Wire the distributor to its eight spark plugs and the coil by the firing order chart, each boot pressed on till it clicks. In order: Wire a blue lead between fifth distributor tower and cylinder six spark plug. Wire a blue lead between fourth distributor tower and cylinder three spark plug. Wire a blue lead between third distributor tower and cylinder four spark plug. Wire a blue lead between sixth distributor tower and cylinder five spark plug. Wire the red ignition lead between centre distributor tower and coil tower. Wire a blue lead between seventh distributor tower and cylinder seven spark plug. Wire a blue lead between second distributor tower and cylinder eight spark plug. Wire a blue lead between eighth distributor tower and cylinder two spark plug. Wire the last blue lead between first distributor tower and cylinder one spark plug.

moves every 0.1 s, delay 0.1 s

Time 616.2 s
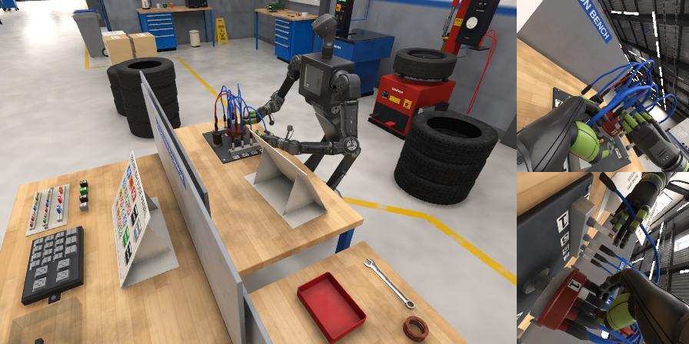C536 R479681632401512493507499400018t515530624i524563625m507563625r490540566l479539559e535690732 L505685605465505593594506535033t515477624i524429625m507429626r490460566l478461560e621687572

L519504475497486494500
L521507478495486495500
L522509483493487495500e525463468
L518508491494490496500e509449455
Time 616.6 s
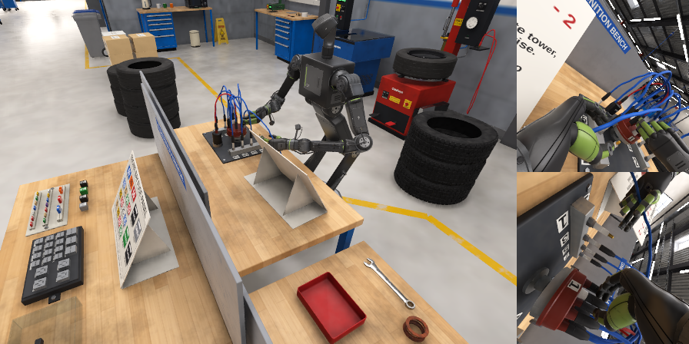C536 R480681632401512493507499400018t515530624i524563625m507563625r490540566l479539559e535690732 L512686593448513584585499553036t515479624i524428625m507428626r490460566l478461560e635679564

L514506493495492497500e497449457
L512508493495493497500r500499500e495462472
L512509494495494496500
L514511498495493495500
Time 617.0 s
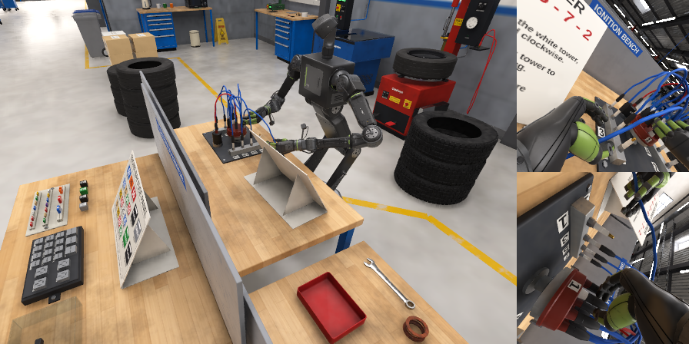C536 R480681632401512493507499400018t515530624i524563625m507563625r490540566l479539559e535690732 L518691588437523574576499565036t515479624i524428625m507428626r490460566l478461560e637660548

L518516502493491494500
L520518505492490494500
L518517508492490495500
L513513509494493496500
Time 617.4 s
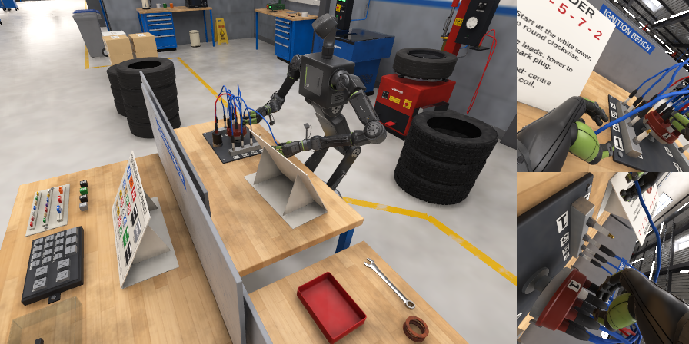C536 R480681632401512493507499400018t515530624i524563625m507563625r490540566l479539559e535690732 L526698587430536562566500575036t515479624i524428625m507428626r490459566l478461560e637654546

L508509508497496497500
L504504505498498498500
L502501503499499499500
hold
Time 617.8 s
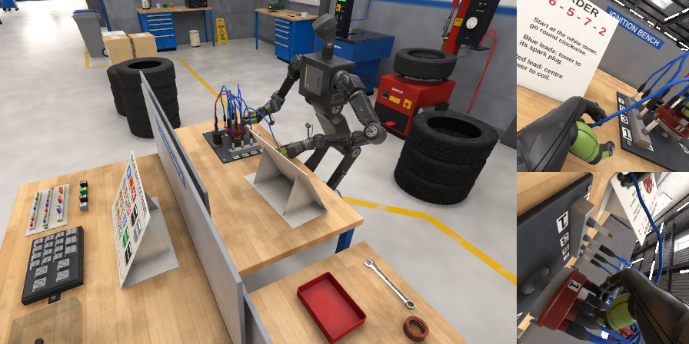C536 R480681632401512493507499400018t515530624i524563625m507563625r490540566l479539559e535690732 L529703590427543554560502580036t515479624i524428625m507428626r490459566l478461560e638656547

hold
R501499501 L501499500t500499500i500501500m500502500
R506498501 L503497497t500498500m500502499
R512496502 L505495493t501491499i500504500m499505499r500500498l501500499
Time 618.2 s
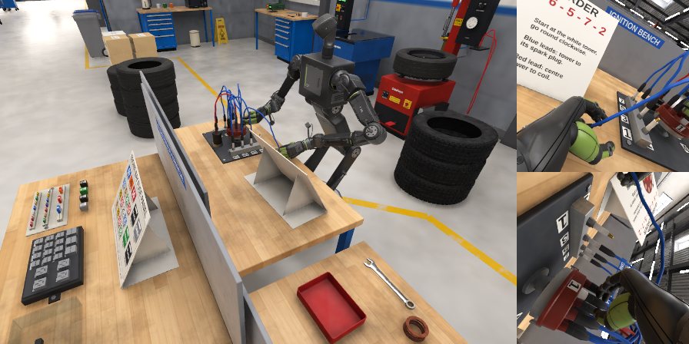C536 R480681632401512493507499400018t515530624i524563625m507563625r490540566l479539559e535690732 L530703590427543554560502580035t515479624i524428625m507428626r490459566l478461560e638656547

R518495503500499499500 L508494490499500500500t501485497i499507499m499507498r500500497l501500497
R520495503501497498500 L511495488498500500500t502482495i499510498m499509497r500500497
R515495503502493497500 L513499489496501500500t500501501i500501500m500500501r500500501l500500501
R510495503503489495500 L515503491494501499500t499511503i501496501m501495502
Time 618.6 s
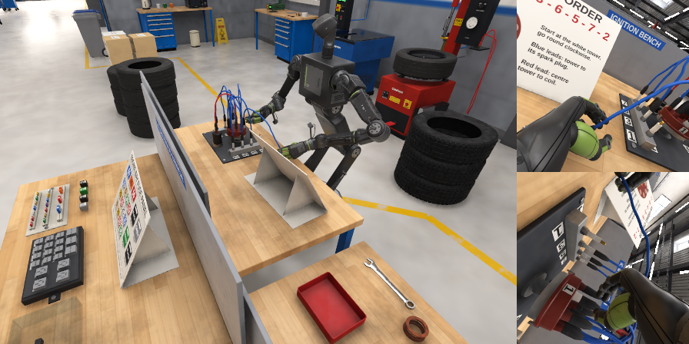C536 R486680632401513491509500400018t515530624i524563625m507563625r490540566l479539559e537690733 L533702585427544553560503580013t516464621i523436624m506436623r490460563l479461557e641651545

R506496504504486493500 L515505492493501499500
R504497504504484491500 L515505492493501499500r500500501l500500501
R503497503504483491500 L512504494494501499500
R503497502504483491500 L508502496496500499500
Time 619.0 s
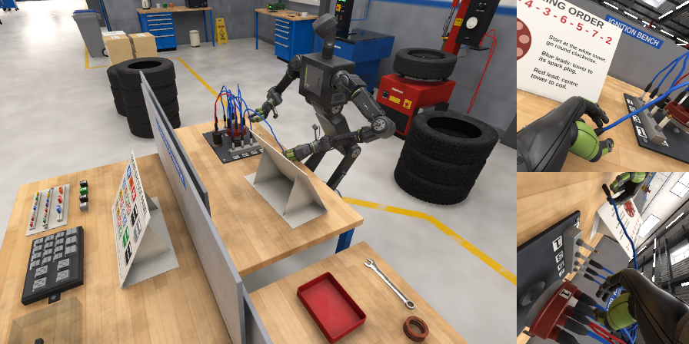C536 R490679633407524473528503404018t515530624i524563625m507563625r490540566l479539559e527682741 L539704581429550550562510578028t515474624i524432625m507431625r490460566l479461559e644646545

R503497502505483492500 L504501498498500499500
R502497503505484492500
R501498503503488493500
R501498502502492495500
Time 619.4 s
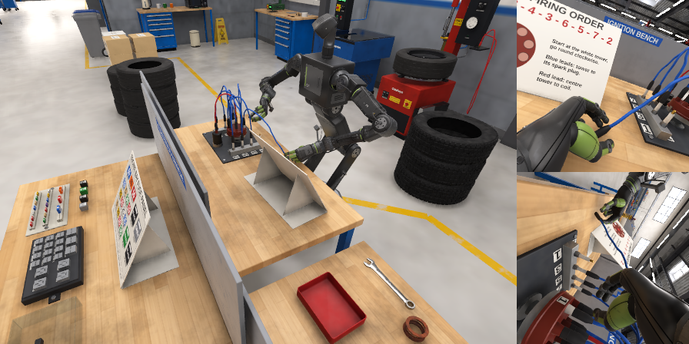C536 R491679633419537454551505414018t515530624i524563625m507563625r490540566l479539559e514666749 L541705579430552548562512578028t515475624i524432625m507431625r490460566l479461560e645645544

hold
R501499501500498499500
L501499501
hold
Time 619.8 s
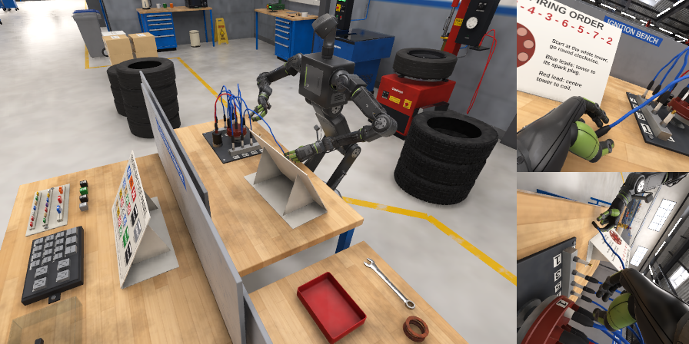C536 R491679633425542449557504418018t515530624i524563625m507563625r490540566l479539559e511660751 L541705579430552548562512578028t515475624i524432625m507431625r490460566l479461560e645645544

hold
L498499499498500497500
L496500497495501494500
L494501498494501492500
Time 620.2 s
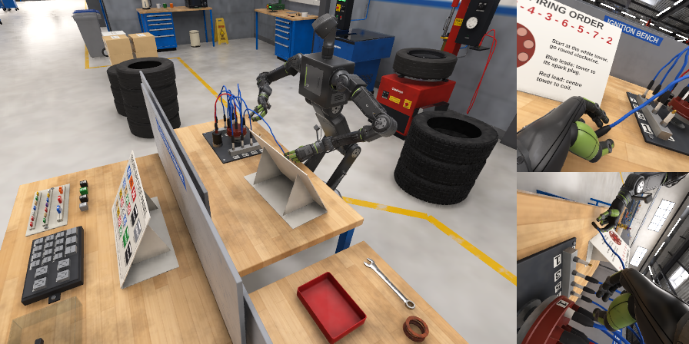C536 R491679633425542449558504418018t515530624i524563625m507563625r490540566l479539559e511660751 L541705579430554548562512578028t515475624i524432625m507431625r490460566l479461560e645645544

L494502499495500492500
L496502501496500494500
L498501502497500496500
L499500502
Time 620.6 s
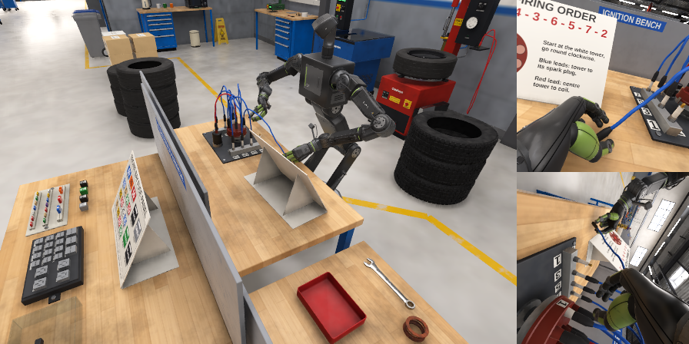C536 R491679633425542449558504418018t515530624i524563625m507563625r490540566l479539559e511660751 L539707578437564544564511576028t515475624i524432625m507431625r490460566l479461560e643644543

hold
hold
L499499501t500494500i500505500m500505500
L498499502
Lt500494500i500505500m500505500
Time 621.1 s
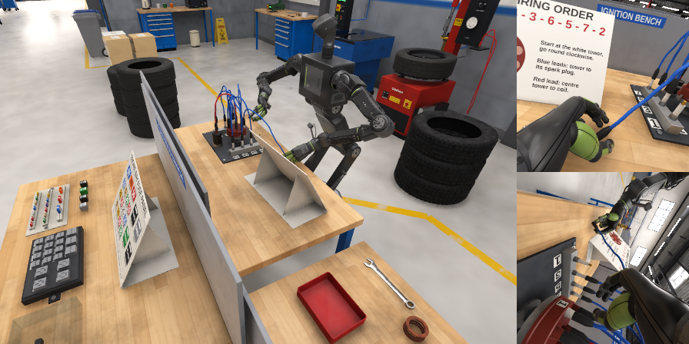C536 R491679633425542449558503418018t515530624i524563625m507563625r490540566l479539559e511660751 L538707579438566543564510576026t515474624i524433625m507432625r490460566l479461560e642645543

L500499501t500495500i500505500m500505500
Lt500496500i500505500m500505500
Lt500496500i500505500m500505500
Lt500500499i500505500m499500500
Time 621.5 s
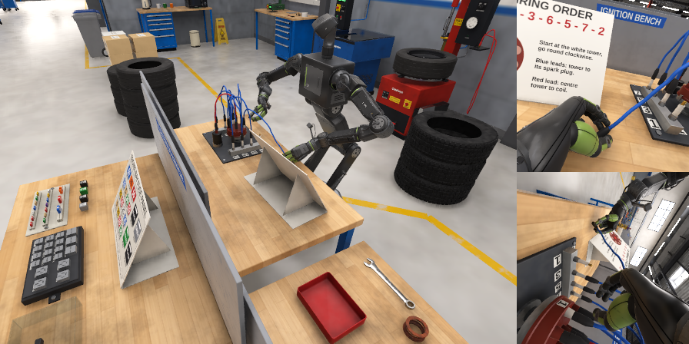C536 R491679633425542449558503418018t515530624i524563625m507563625r490540566l479539559e511660751 L538707579438566543564510576013t515467625i524440625m507439626r490460566l479461560e642645543

Li500506500
Lt500494498i499502499m500504498
Lt501485497i499504498m500507498r500500498l500500498
Lt502479494i498506497m500510496r500500497l501500497
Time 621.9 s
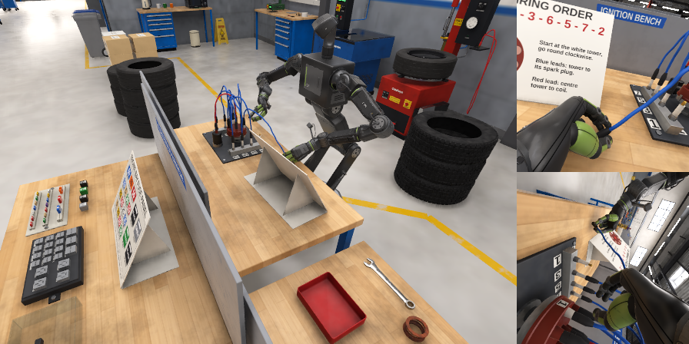C536 R491679633425542449558503418018t515530624i524563625m507563625r490540566l479539559e511660751 L538707579438566543564510576012t515468624i524444626m506439626r490460566l479461560e642645543

Lt502479493i498508497m499510496r500500497
Li498509496m499511495r500500497l501499497
Lr500500497
Lr500500497l500500498
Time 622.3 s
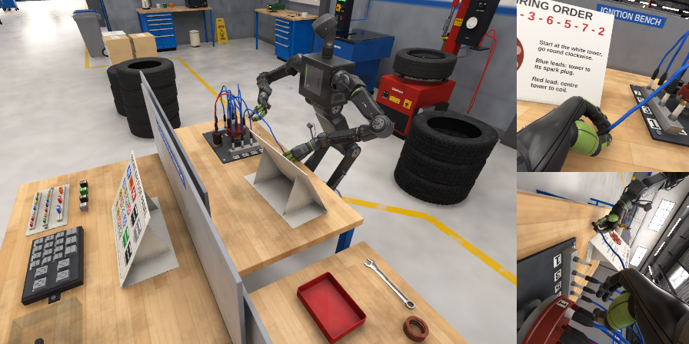C536 R491679633425542449558503418018t515530624i524563625m507563625r490540566l479539559e511660751 L538707579438566543564510576008t515465624i523443625m506440626r490460562l479461556e642645543

L500497501501500500500r500500497l500500498
L498493501503500499500
L496488503505499500500r500499497l500499498
L494484505507498501500
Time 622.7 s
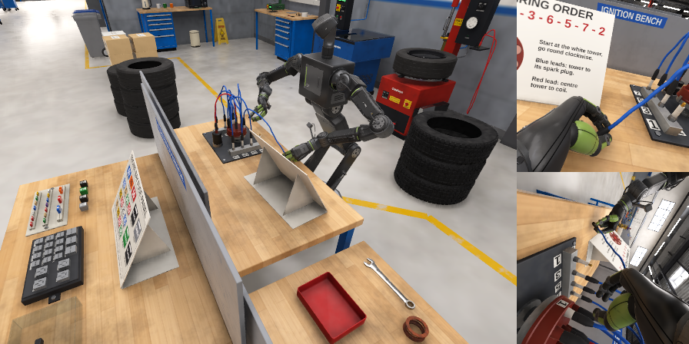C536 R491679633425542449558504418018t515530624i524563625m507563625r490540566l479539559e511660751 L538706579438565544564508576008t515465624i524443625m506440626r490460559l479460553e642645543

L491479508509499503500
L487474512510500506500r499499499l500499499
L484471516511500509500
L481470519512501512500
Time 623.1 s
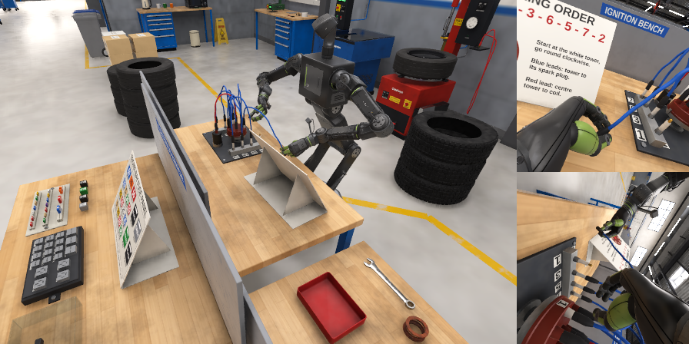C536 R491679633425542449558504418018t515530624i524563625m507563625r490540566l479539559e511660751 L533697582435556551563502578008t515465624i523443625m506440626r490459557l478459552e641644542

L479472521512503513500r500498499
L477476523512505512500
L474479524512507511500
L472481525512509511500
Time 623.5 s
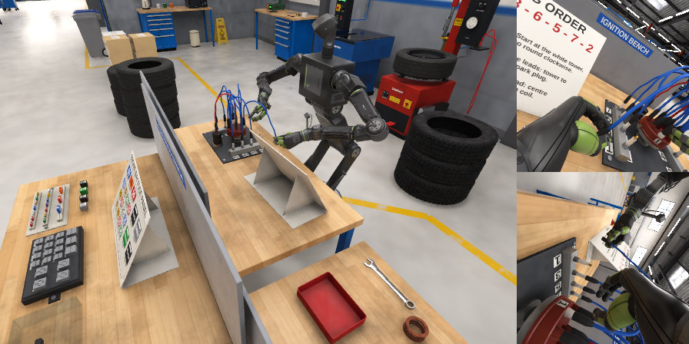C536 R491679633425542449558504418018t515530624i524563625m507563625r490540566l479539559e511660751 L524685591430534562566499575008t515465624i523443625m506440626r490457556l478458551e637651544

L473484525511510510500
L474488524510510508500
L475493522508509507500
L477498521506509506500
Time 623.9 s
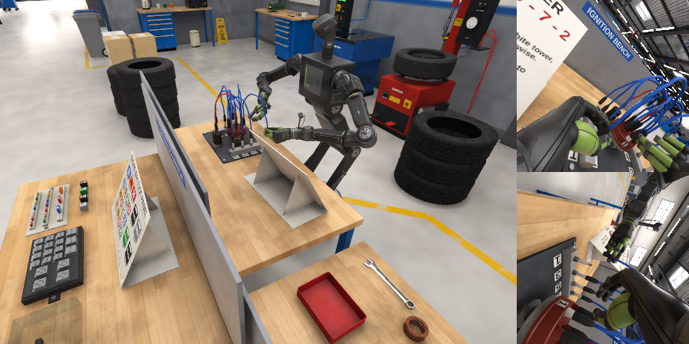C536 R491679633425542449558503418018t515530624i524563625m507563625r490540566l479539559e511660751 L514678601435515574575498566008t515465624i523443625m506440626r490457556l478458551e628663548

L482503517504508504500
L487505513503506502500
L493505508
L497504504500501501500
